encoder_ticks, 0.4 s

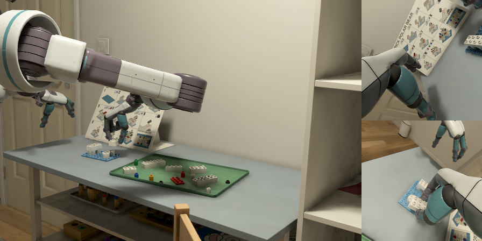R joints 92 54 -77 103 100 -59 -48, 657 -159 87, -1 -1 -100, 4 100 -1, 12, tips 21 37 153, 23 82 154, 9 56 79. L joints 77 52 -67 129 13 -74 40, 679 148 142, 40 26 -88, -84 48 -24, 119, tips 22 14 152, 30 -130 154, 6 -130 154. Torso joints 430. Camera -1048 -1081 567, 92 34 -20, 35 -94 3
3096,2661,1174,3222,3187,1375,1502,12,21,37,153,23,82,154,9,56,79,2922,2639,1289,3520,2194,1208,2500,119,22,14,152,30,-130,154,6,-130,154,430

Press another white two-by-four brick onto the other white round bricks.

3082,2644,1149,3255,3082,1457,1665,0,25,65,143,28,55,145,9,56,79,2923,2639,1289,3521,2194,1208,2500,119,22,14,152,30,-130,154,6,-130,154,429
